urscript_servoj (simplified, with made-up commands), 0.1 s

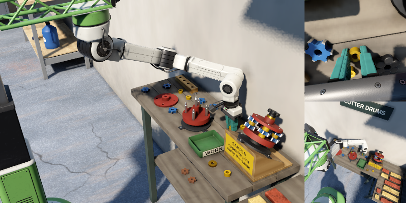R joints -16 64 87 72 -60 -82 -57, 834 -232 14, 9 0 -100, 0 100 0, 23. Torso joints 512. Base. Camera -23 -1310 990, 34 78 -52, 90 -44 -7
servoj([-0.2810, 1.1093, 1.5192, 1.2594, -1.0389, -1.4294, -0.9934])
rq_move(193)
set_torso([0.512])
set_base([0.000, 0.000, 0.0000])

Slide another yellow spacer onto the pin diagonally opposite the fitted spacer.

servoj([-0.2828, 1.1106, 1.5189, 1.2638, -1.0395, -1.4320, -0.9951])
rq_move(219)
set_base([0.000, 0.000, -0.0001])
